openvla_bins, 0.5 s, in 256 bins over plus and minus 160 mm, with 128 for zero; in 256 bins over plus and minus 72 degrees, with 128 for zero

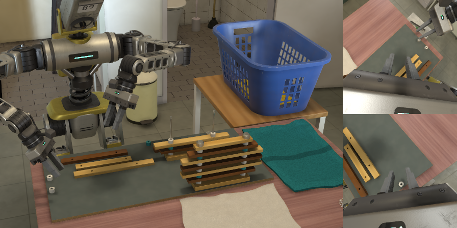R -380 189 1699, 52 78 35, -15 48 -86, 31. L -201 34 1692, -34 94 5, -78 -31 55, 31. Base. Camera 1112, 1 -87 -49

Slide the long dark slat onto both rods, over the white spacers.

130 128 128 128 128 128 71 129 128 129 128 127 127 71 128 128 120
